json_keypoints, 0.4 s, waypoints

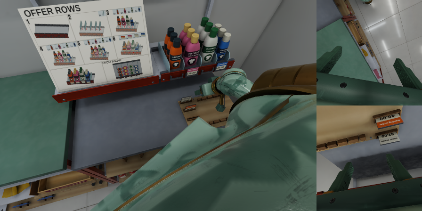R 269 -497 928, 47 -24 -85, 44 90 0, 70. L 324 379 1350, 1 1 -100, -43 90 0, 110. Base. Head -41 56. Camera 91 -46 1455, 42 -36 -83, -66 -75 0
{"right": {"points": [212.5, -469.0, 1029.9, 249.5, -537.8, 928.3, 289.1, -457.0, 927.9]}, "left": {"points": [323.5, 378.2, 1469.9, 296.3, 437.5, 1350.0, 352.3, 320.2, 1349.7]}, "base": [0.0, 0.0, 0.000], "head": [-0.717, 0.986]}

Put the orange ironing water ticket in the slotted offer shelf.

{"right": {"points": [213.0, -401.8, 972.8, 250.4, -470.5, 871.2, 289.9, -389.6, 871.0]}, "left": {"points": [323.5, 378.4, 1469.9, 296.3, 437.7, 1350.0, 352.3, 320.4, 1349.7]}}
